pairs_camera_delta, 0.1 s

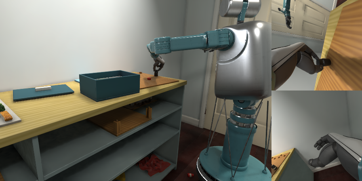R 669 -369 1608, -84 49 -24, -40 -25 88, 48, tips 15 15 124, 24 78 126, 6 78 125. L 167 -165 1386, -26 71 65, -89 10 -45, 11, tips 15 -29 124, 15 -66 125, 6 -43 73. Base. Camera 1068, 2 -96 -27

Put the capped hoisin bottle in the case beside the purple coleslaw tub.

R: grip=+1 thumb thumb_x=+0 thumb_y=+0 thumb_z=+0 index index_x=+0 index_y=-1 index_z=+0 middle middle_x=+0 middle_y=+0 middle_z=+0 | L: position x=-1 y=-8 z=-3 rotation rx=+0.0 ry=-0.5 rz=-0.1 grip=-11 thumb thumb_x=+1 thumb_y=-16 thumb_z=-5 index index_x=+2 index_y=+16 index_z=-5 middle middle_x=+0 middle_y=+0 middle_z=-3
